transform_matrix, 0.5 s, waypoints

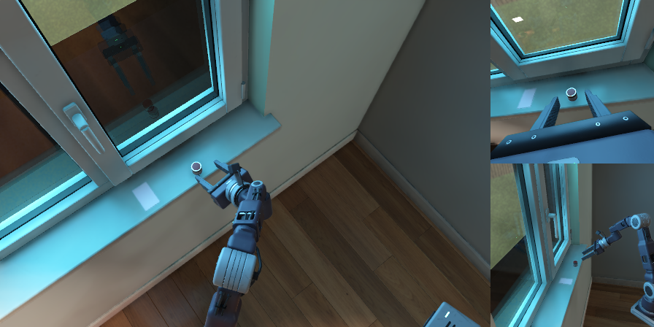R 600 11 82, 60 53 -60, 66 -75 0, 59. Camera 151 -76 1198, 39 -1 -92, -2 -100 0
matrix: 0.449 0.660 0.603 0.600 0.392 -0.752 0.530 0.011 0.803 -0.002 -0.596 0.082; gripper: 0.059

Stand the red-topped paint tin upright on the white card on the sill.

matrix: 0.431 0.694 0.577 0.634 0.413 -0.720 0.558 0.046 0.803 -0.003 -0.597 0.036
